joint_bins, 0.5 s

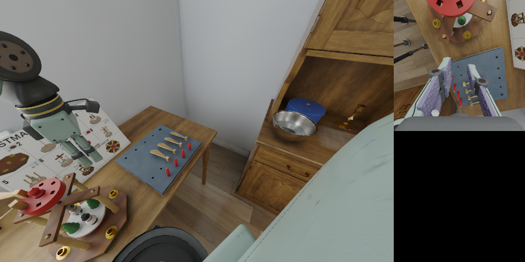R joints -76 111 61 114 56 106 35, 581 74 296, -2 -1 -100, 99 11 -2, 28. Torso joints 601. Base. Head -35 43. Camera 224 -47 596, 60 -42 -68, -57 -82 0

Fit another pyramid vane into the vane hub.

166 122 142 133 140 118 159 60 129 128 128 128 128 128
